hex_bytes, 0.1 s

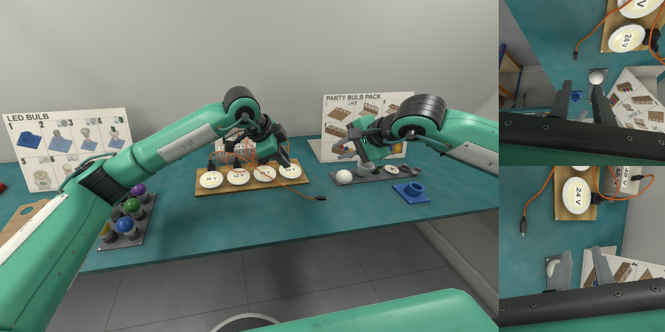R 278 338 436, -25 80 54, -33 -60 73, 28. L 103 337 394, 58 81 11, 2 -16 99, 28. Base. Camera 540, 0 68 74, 100 0 0

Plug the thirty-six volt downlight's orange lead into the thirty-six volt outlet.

6DF7BA75C82B835910BEA7DA7F49748287C77C9BE4800800800
